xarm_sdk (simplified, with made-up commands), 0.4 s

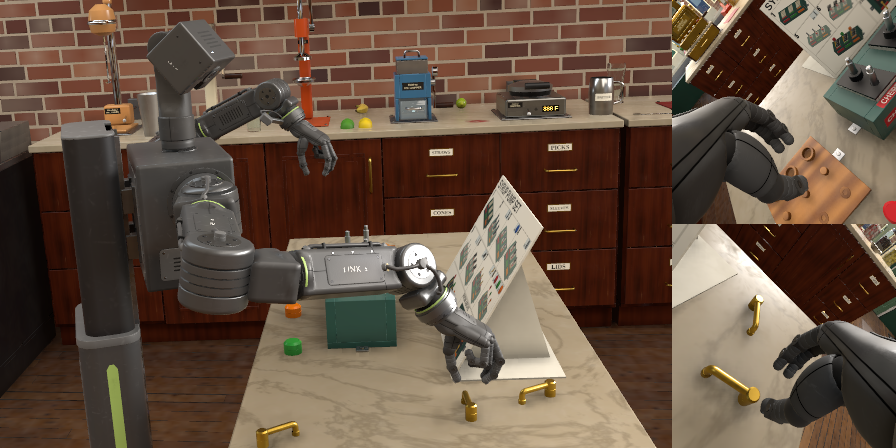R 411 -477 874, -1 0 -100, 96 -28 -1, 30, tips 13 18 104, 20 60 105, 5 60 105, -8 34 56, -18 33 50. L 391 332 1052, 0 0 -100, -85 52 0, 33, tips 12 -17 105, 20 -62 105, 5 -62 105, -8 -34 55, -18 -33 50. Base. Camera -111 -1643 1448, 26 93 -25, 96 -28 -5
right.set_servo_cartesian([411.1, -476.6, 874.4, -179.4, 0.2, 73.6])
right.set_gripper_position(313)
right.move_thumb(12.5, 18.1, 104.3)
right.move_index(19.9, 60.3, 105.2)
right.move_middle(5.2, 60.4, 104.8)
right.move_ring(-8.5, 33.6, 55.8)
right.move_little(-17.8, 32.6, 50.0)
left.set_servo_cartesian([391.5, 331.6, 1051.8, -179.8, 0.1, -121.6])
left.set_gripper_position(343)
left.move_thumb(12.4, -17.0, 104.6)
left.move_index(19.8, -62.2, 105.0)
left.move_middle(5.4, -62.1, 105.2)
left.move_ring(-8.4, -33.9, 55.5)
left.move_little(-18.0, -33.1, 50.0)
base.move(0.0, 0.0, 0.0)

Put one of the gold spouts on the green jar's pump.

right.set_servo_cartesian([411.9, -476.4, 834.7, -180.2, 0.1, 74.1])
right.set_gripper_position(319)
right.move_thumb(12.6, 18.0, 104.3)
right.move_index(19.9, 60.2, 105.2)
right.move_middle(5.2, 61.0, 104.9)
right.move_little(-17.7, 32.6, 50.1)
left.set_servo_cartesian([391.4, 331.5, 1051.9, -179.7, 0.2, -121.6])
left.set_gripper_position(341)
left.move_thumb(12.5, -16.8, 104.6)
left.move_ring(-8.5, -33.9, 54.8)
left.move_little(-17.4, -33.2, 49.3)
